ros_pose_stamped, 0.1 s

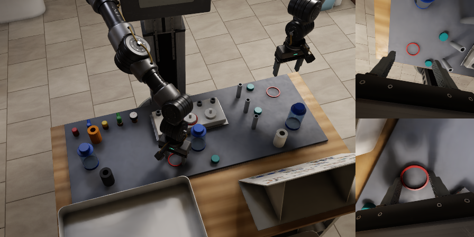R 631 -57 25, 0 0 -100, -56 -83 0, 58. L 416 418 189, 0 0 -100, 10 -99 0, 80. Base. Camera 1305 -131 1200, -59 8 -81, 16 99 -3
right_pose: {position: {x: 0.6312, y: -0.0569, z: 0.0248}, orientation: {x: 0.956, y: -0.294, z: 0.001, w: 0.002}}
right_gripper: {position: 0.0575}
left_pose: {position: {x: 0.4157, y: 0.4181, z: 0.1886}, orientation: {x: 0.999, y: 0.050, z: 0.001, w: 0.001}}
left_gripper: {position: 0.0802}
base: {forward: 0.0000, left: 0.0000, turn_left: 0.000}

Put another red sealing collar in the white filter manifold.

right_pose: {position: {x: 0.6316, y: -0.0577, z: 0.0367}, orientation: {x: 0.956, y: -0.294, z: 0.001, w: 0.001}}
right_gripper: {position: 0.0477}
left_pose: {position: {x: 0.4157, y: 0.4180, z: 0.1886}, orientation: {x: 0.999, y: 0.050, z: 0.001, w: 0.001}}
